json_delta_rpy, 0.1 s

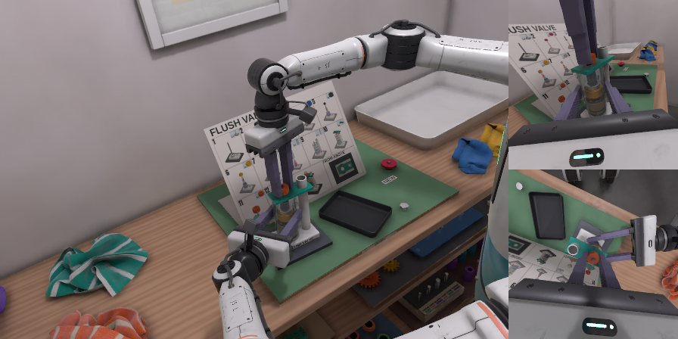R 531 -19 194, 0 0 -100, 22 98 0, 28. L 532 -17 115, 14 -97 -20, -99 -15 0, 56. Base. Camera 162 523 682, 53 -65 -55, -83 -54 -15

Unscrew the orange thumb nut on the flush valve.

{"right": {"position": {"x": 0.4, "y": 0.0, "z": 0.1}, "rotation": {"roll": 0.0, "pitch": 0.0, "yaw": 11.1}, "grip": 0.00}, "left": {"grip": 0.40}}
